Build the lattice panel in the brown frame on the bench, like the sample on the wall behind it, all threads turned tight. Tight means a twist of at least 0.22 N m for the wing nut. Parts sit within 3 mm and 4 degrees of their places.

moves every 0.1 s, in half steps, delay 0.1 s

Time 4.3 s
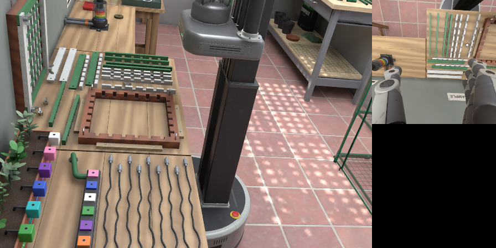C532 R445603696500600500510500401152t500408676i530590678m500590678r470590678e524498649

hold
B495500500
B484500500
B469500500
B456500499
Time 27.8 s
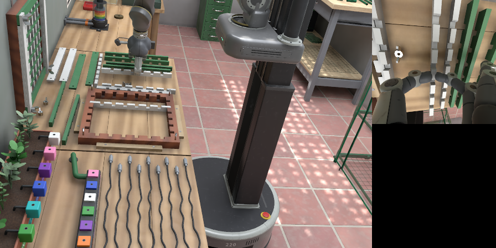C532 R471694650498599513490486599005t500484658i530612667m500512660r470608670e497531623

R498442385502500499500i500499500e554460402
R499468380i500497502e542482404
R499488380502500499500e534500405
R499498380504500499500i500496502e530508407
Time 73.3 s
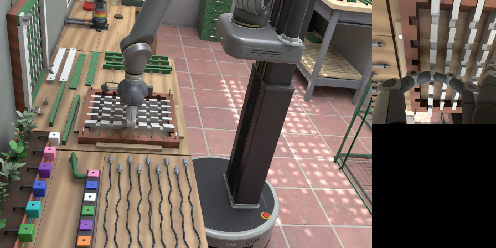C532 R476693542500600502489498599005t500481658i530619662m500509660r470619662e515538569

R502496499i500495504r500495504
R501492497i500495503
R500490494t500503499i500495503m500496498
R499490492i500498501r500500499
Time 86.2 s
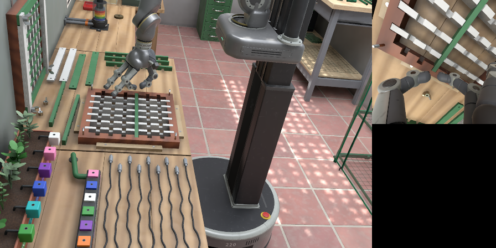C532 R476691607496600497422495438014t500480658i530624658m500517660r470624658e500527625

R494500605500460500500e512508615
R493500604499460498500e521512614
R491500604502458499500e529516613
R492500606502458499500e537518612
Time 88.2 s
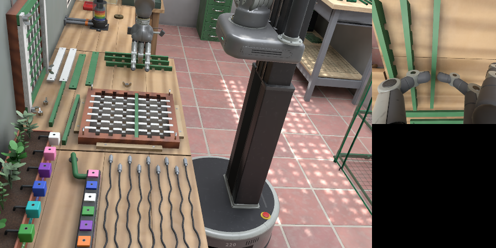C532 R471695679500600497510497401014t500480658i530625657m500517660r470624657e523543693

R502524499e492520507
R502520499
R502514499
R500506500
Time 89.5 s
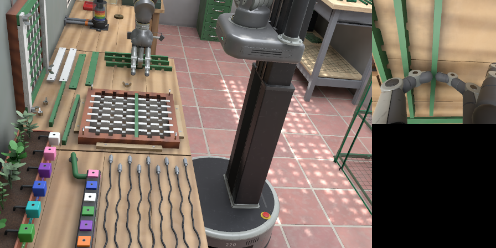C532 R471700679501600497511497401005t500484658i530624657m500513660r470624657e521547694

R500490500t500502499i500493506m500496499r500492506
R500488500i500492506r500493505
Ri500492506r500492506
R501498502t500503499r500492505
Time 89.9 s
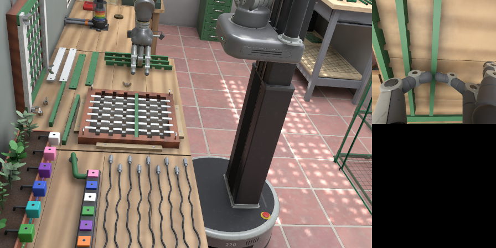C532 R471698679500600497510497401005t500484658i530615665m500512660r470616664e522546694

Ri500494504r500492505
hold
R501490491500504500500i500496502m500496498r500497502
R499472475500510500500i500497502
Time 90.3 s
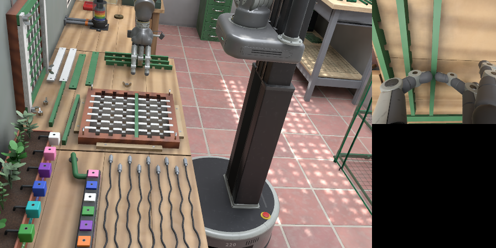C532 R471698679501600497510497401005t500484658i530609669m500512660r470607669e522546694

R499458447500522500500
R497454415500534500500
R495464393500542500500i500498501
R496484384500544500500
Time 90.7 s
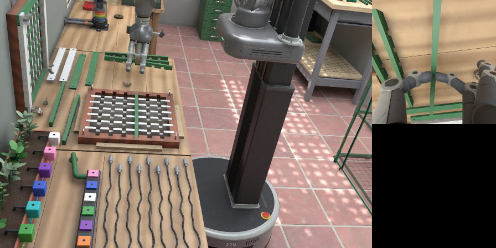C532 R470689664499600497490497401005t500484658i530607670m500512660r470606671e520537686

R497498381499546498500e449480417
R497500381499548498500e452486414
R497500381500548500500e455486406
R497500381498546501500
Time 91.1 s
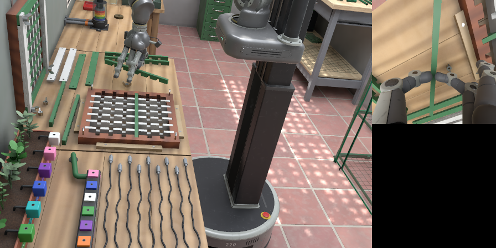C532 R470688638499600497455497411005t500484658i530605671m500512660r470606671e509531667

R498500383498546501500
R498500383500548500500
R497498381500548500500
R497498381500548500500
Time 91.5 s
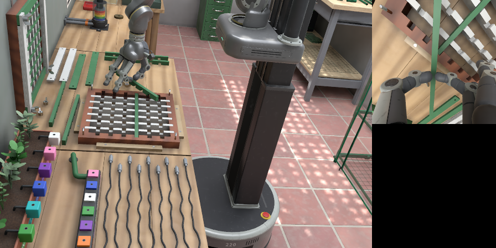C532 R469688611498600498426497433005t500484658i530605671m500512660r470606671e501529643

R498500383500546500500
R497500381498546501500
R498502383498546501500e497512413
R497506387500544500500e495518416
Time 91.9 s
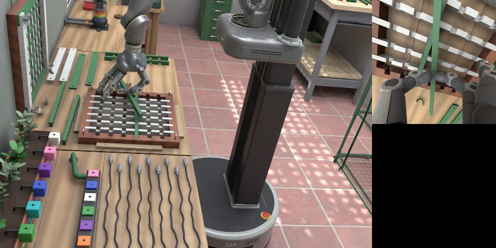C532 R468688585497600499407497464005t500484658i530605671m500512660r470606671e499530620

R497512409500536500500e498520428
R497514437498524501500e499518449
R500510466498514501500e500512472
Re500504489
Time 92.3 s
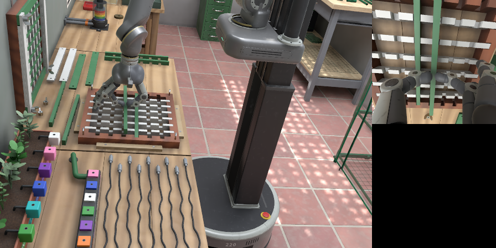C532 R468691567497600500401497488005t500484658i530605671m500512660r470606671e498534604

R500500500
hold
hold
R501506502
R501510502501500502500
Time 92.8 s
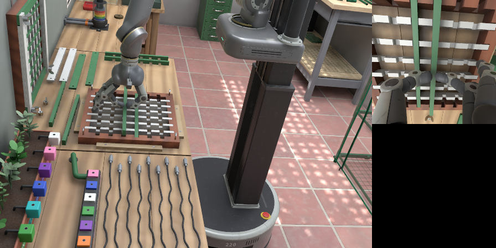C532 R468691566497600499401497489005t500484658i530605671m500512660r470606671e498535603

R501510502
R500508500
R499504498
R500502496
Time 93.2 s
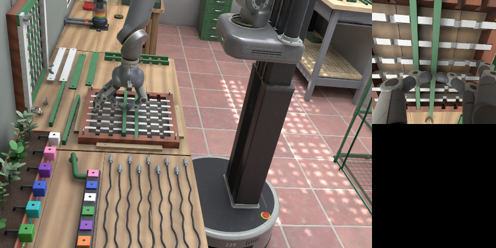C532 R468693566496600500401496489005t500484658i530605671m500512660r470606671e498536601

R501506497
R501510502
R499512503
R500512500499500503500
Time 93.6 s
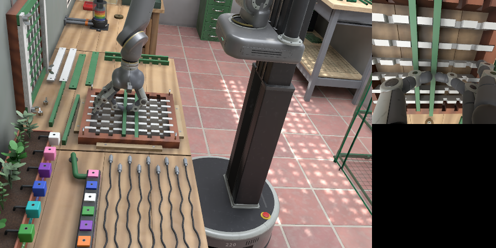C532 R468695566496600500401496489005t500484658i530605671m500512660r470606671e497537600

R500510500
R500510500
hold
hold
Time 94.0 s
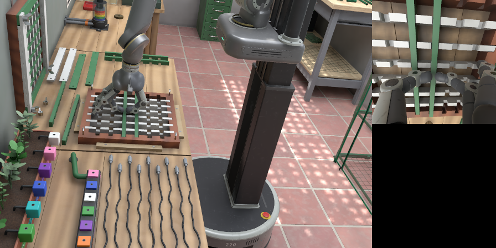C532 R468697566494600499401494489005t500484658i530606671m500512660r470607670e498538598

hold
R501498502
R501492502
R501492502
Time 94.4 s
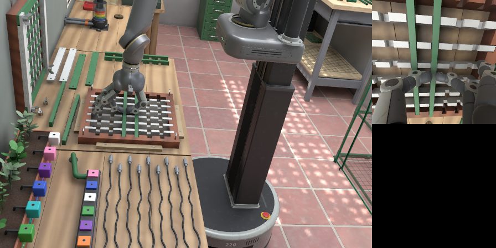C532 R468697566493600499401493489005t500484658i530606671m500512660r470607670e498537597

R500492500
R500494500
hold
hold
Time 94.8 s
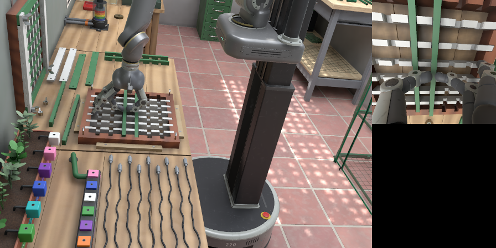C532 R468695566495600499401495489005t500484658i530606671m500512660r470606670e498536599

hold
R500498500503500497500
R500498500505500496500
R498502501
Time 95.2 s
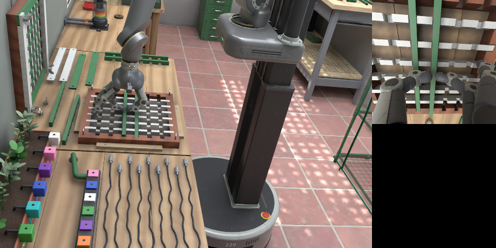C532 R468695566496600501401496489005t500484658i530606671m500512660r470606670e498537600

R498504501
R500504500
hold
R502504499
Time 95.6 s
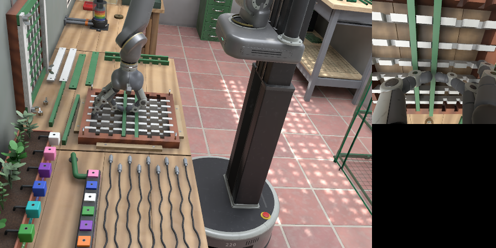C532 R468696566497600501401497489005t500484658i530606671m500512660r470606670e497538599

R501508502499500503500
R501510502
R501510502501500502500
hold
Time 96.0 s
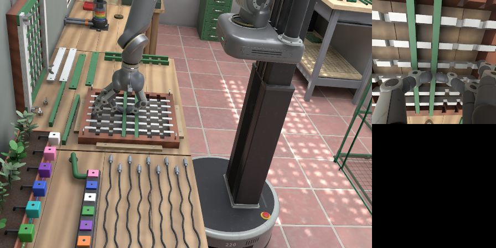C532 R468697566494600501401494489005t500484658i530606670m500512660r470607670e498538597

hold
hold
Rt500501499i500499500m500498499
R500500500t500501500i500500501m500499500r500501500
R500492500t500498500i500500501m500502500r500501500e492500523
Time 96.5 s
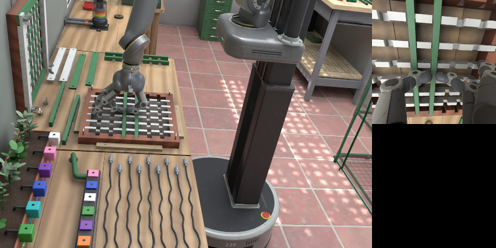C532 R468697566493600501401493489005t500484658i530606670m500512660r470607670e499537595

R500484504t500497500i500499500m500503500r500499500e496494527
R499476520501494497500t500495500i500501499m500505500r500500499e501482532
R501472540499486498500t500497500i500508494r500509494
R498482578499476498500i500514490r500513491
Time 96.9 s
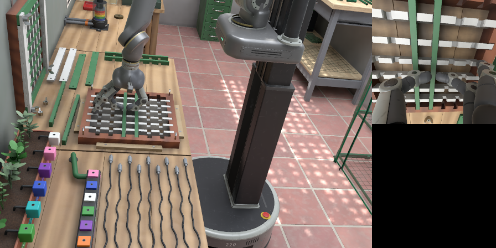C532 R468694568494600501401494487010t500482658i530606671m500515660r470606670e499535600

R498494610499466498500i500514490r500513491
R498500627499460498500i500510492r500509493
R497498632500458500500i500506495r500506495
R498500634500458500500i500503497r500503497
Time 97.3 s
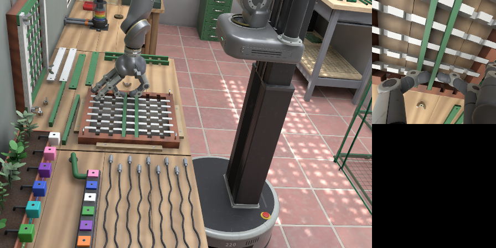C532 R467691590495600499407495463014t500480658i530621660m500517661r470621660e498531618

R499500631501458497500
R498500627501458497500r500503497
R498500623500460500500i500501499r500505496e524510624
R498500623500460500500
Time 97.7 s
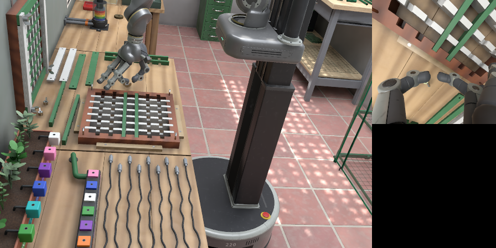C532 R467691619496600498424496435014t500480658i530624657m500517661r470621660e500531643

R497500626502460499500r500503497
R496500628502460499500
R497500630500458500500
R498500634500458500500
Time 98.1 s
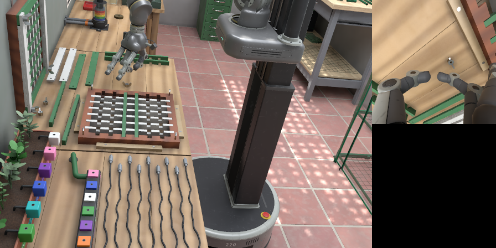C532 R466691647497600497448496415014t500480658i530624657m500517661r470625657e509534670

R500500633501458497500
R497500632502456499500
R497500632502456499500e557538575
R498504629502458499500
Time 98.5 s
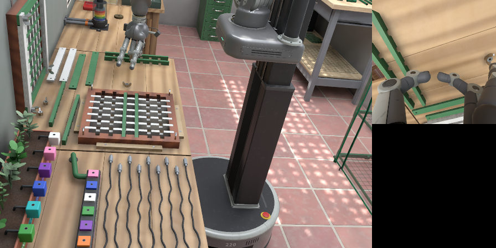C532 R466691677499600496479496402014t500480658i530625657m500517661r470625657e522541691

R496510624500460500500
R496514596500468500500
R499514563503480501500
R500510532503490501500
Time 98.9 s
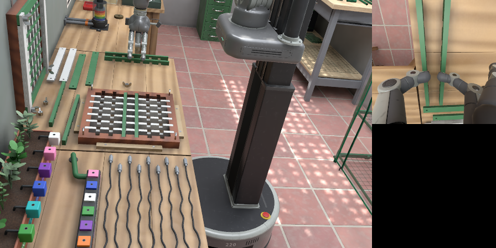C532 R465693703501600495508495400014t500480658i530625657m500517661r470625657e531551703

hold
hold
hold
hold
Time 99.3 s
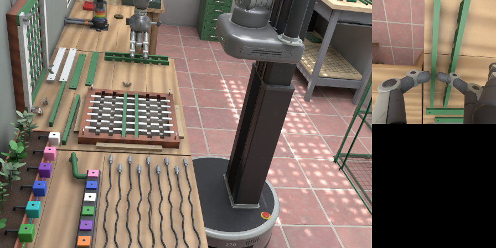C532 R465694707500600496512496401014t500480658i530625657m500517661r470625657e532552705

R500504500
R500512500
R499520498
R499526498
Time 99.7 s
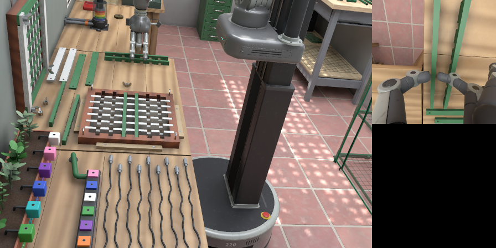C532 R465695707500600496512496401014t500480658i530625657m500517661r470625657e531553705

R500522500
R500514500
hold
hold
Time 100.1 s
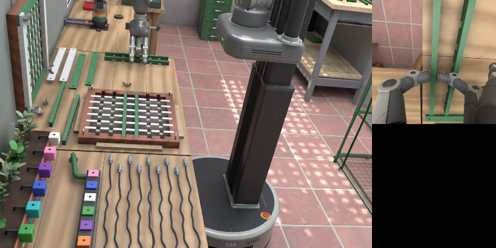C532 R465700707500600496512496401014t500480658i530625657m500517661r470625657e530556705

hold
Rt500505500m500494500
hold
Rt500505500
Rt500504499m500494499
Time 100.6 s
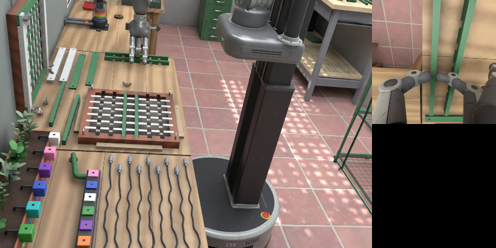C532 R465700707500600497512497401007t500483658i530625657m500513661r470625657e530556705

Rt500500499m500497498
Rt500501498i500495504m500495497r500495505
R500498500i500493506r500493506
R500490500t500503498i500492506r500493506
R500486500i500492506r500492506
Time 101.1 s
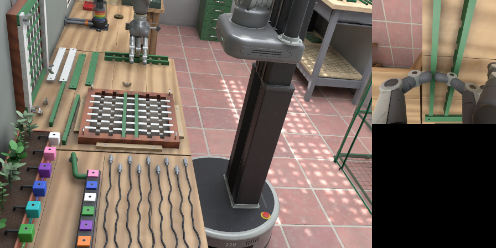C532 R465700707500600497512497401005t500483658i530621660m500511660r470622660e530556705

Ri500492506r500492506
Rr500493505
R500500500i500494504r500493504
Ri500494504
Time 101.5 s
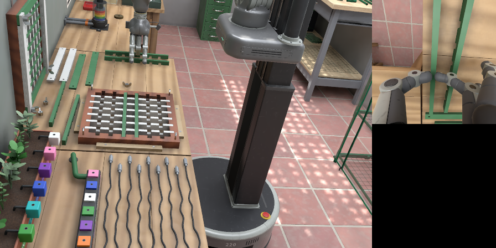C532 R465698707500600497512497401005t500483658i530612667m500511660r470612667e530555705

R503488490500496500500i500495503r500495503
R505470474500492500500
R510452447500484500500e511456483
R514440415500472500500e511442472
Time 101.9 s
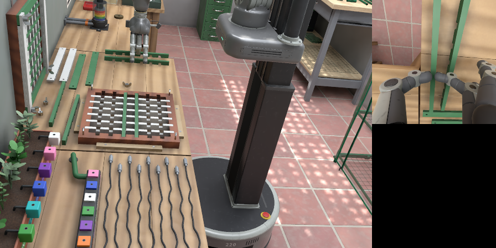C532 R466695704500600497516497401005t500483658i530606670m500511660r470606670e531552704

R519448394500466500500e501442463
R522474384499464498500e486458463
R521494383499462498500e474474465
R519500383500462500500e467480464
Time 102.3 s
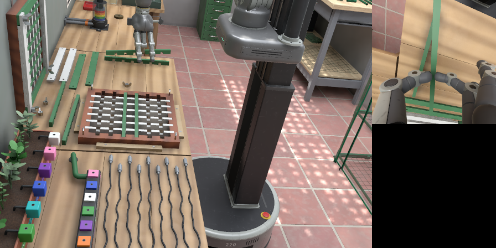C532 R470685682501600497539497408005t500483658i530606670m500511660r470606671e531540696

R521500383500462500500e463482461
R523498382499462498500e460486458
R522500380497464499500e457490455
R520500381497464499500e455494451
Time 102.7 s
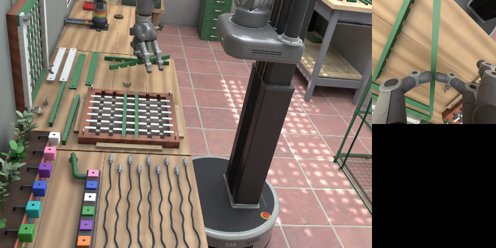C532 R475685656502600498564497424005t500483658i530606670m500511660r470606671e523535687

R521500383500462500500e455498449
R521500383500462500500e453500445
R521500383497462499500e450504442
R521500383497462499500e450506438
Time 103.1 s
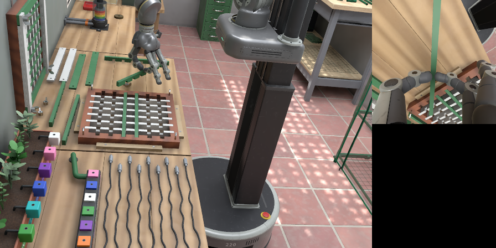C532 R479685630502600499584497445005t500483658i530606670m500511660r470606671e512534674

R521500383500462500500e451510435
R523500382500462500500
R522502384497464499500
R521506383497464499500
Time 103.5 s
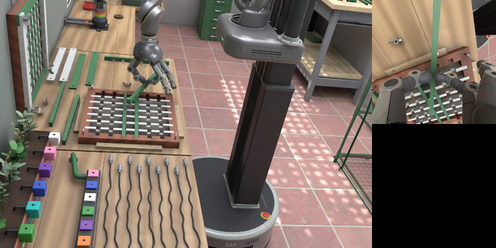C532 R484685603503600499596497473005t500483658i530606670m500511660r470606671e501536659

R520514385500464500500e453532417
R519524388500464500500e455540417
R516526408498470501500e466538428
R511520440498480501500e479526450
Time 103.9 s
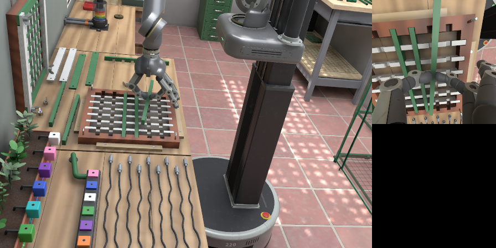C532 R489689577504600500600496501005t500483658i530606670m500511660r470606671e490543640

R507510467498488501500e489516472
hold
hold
hold
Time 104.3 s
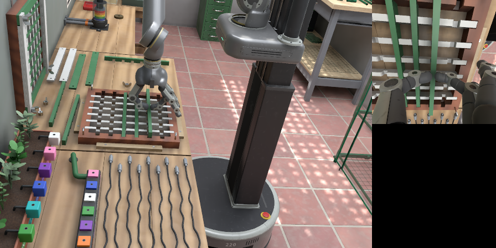C532 R490692568504600500599496511005t500483658i530606670m500511660r470606671e487547632

R500500500
R499502498
R499508498
R502510499501502497500
